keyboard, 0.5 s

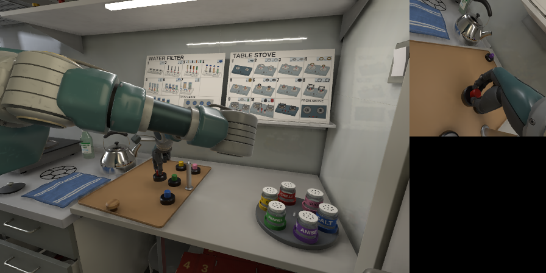R -189 361 768, 0 100 0, -39 0 92, 16, tips 15 30 124, 24 60 126, 6 61 125, -10 40 61, -21 39 55. Base. Camera 1303, 0 27 96, 100 0 0

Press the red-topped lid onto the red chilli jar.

> d86 r20 s79 e12 x15 thumb 0 -3 2 index 0 1 1 middle 1 1 1 ring 0 1 -3 little -1 1 -3
